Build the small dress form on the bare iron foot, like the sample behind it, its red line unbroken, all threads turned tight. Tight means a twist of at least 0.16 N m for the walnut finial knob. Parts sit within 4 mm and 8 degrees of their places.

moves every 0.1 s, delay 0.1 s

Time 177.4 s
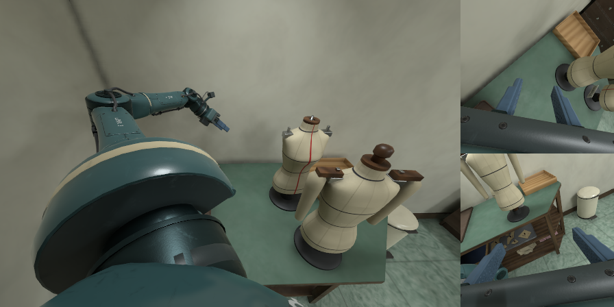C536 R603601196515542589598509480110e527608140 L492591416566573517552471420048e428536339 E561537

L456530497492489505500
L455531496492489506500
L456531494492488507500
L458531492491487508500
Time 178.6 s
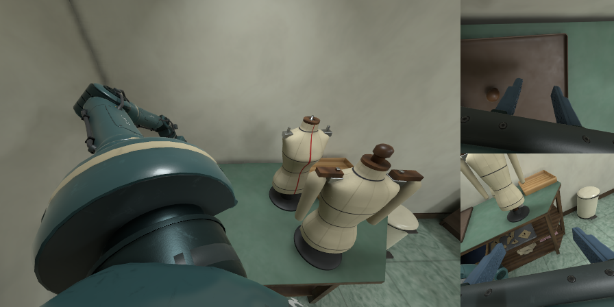C536 R603601196515542589598509480110e527608140 L439628406526596512594478475048e427533337 E561537

L476517489493488511500
L475518487493488511500
L473520485494489511500
L476519486496493507500
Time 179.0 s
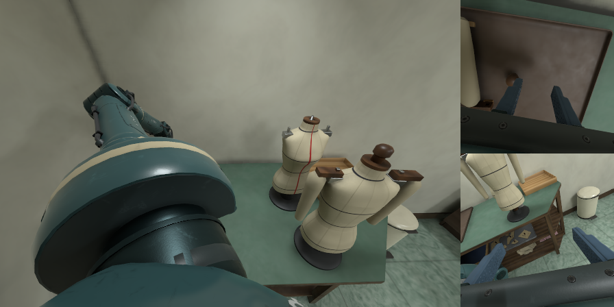C536 R603601196515542589598509480110e527608140 L428636400508600503600492495048e430534340 E561537

L481517488498497503500
L489510493
hold
hold
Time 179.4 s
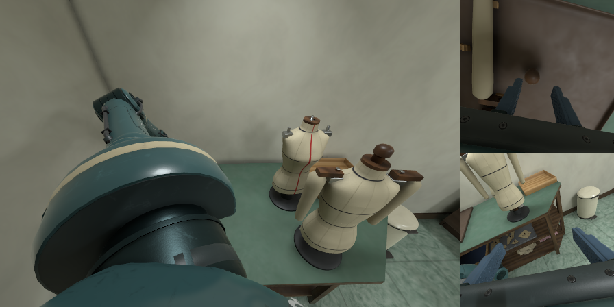C536 R603601196515542589598509480110e528608140 L420643395501600500600499502048e432536342 E561537

hold
L496512497500500501500
L492524494500499501500
L495528497
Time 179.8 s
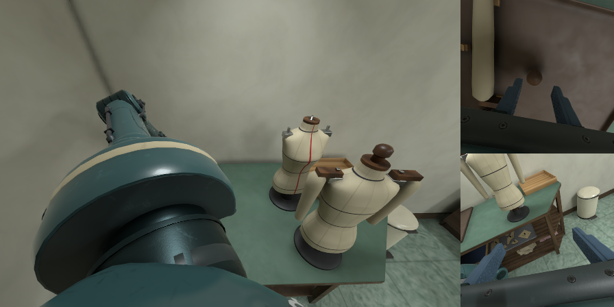C536 R603601196515542589598509480110e527608140 L419646394500600500600500503048e433538343 E561537

L499527500
L500523500
L499516500
L499508500
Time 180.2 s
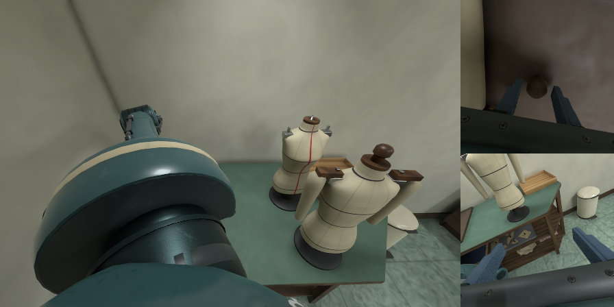C536 R603601196515542589598509480110e527608140 L418657394500600500600500503048e439547346 E561537

L500503500
hold
hold
L500500500500500500460
L500500500500500500460
